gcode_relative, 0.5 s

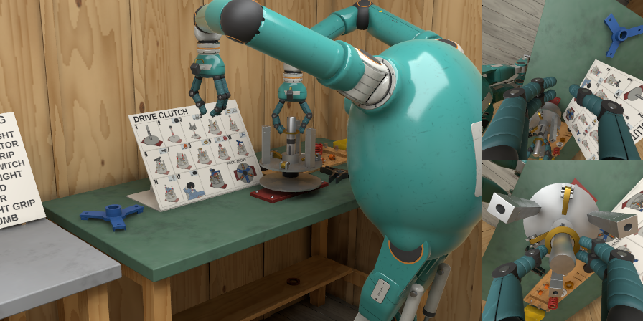R 404 -17 203, 0 1 -100, 83 55 1, 44, tips 0 -32 145, 12 32 147, -12 27 146. L 401 349 315, 1 -1 -100, 97 24 1, 19, tips 0 19 145, 12 -17 147, -12 -17 147. Base. Camera -708 1471 604, 64 -72 -26, -75 -66 -1

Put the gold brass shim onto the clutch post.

T1 G91 G1 X0.0 Y0.3 Z-41.1 A0.0 B0.0 C0.0 S29.2
T1 M100 (thumb) 0.0 -2.9 1.1
T1 M100 (index) 0.0 3.9 1.2
T1 M100 (middle) 0.0 1.1 0.6
T2 G91 G1 X0.0 Y0.0 Z0.0 A0.0 B0.0 C0.0 S19.0
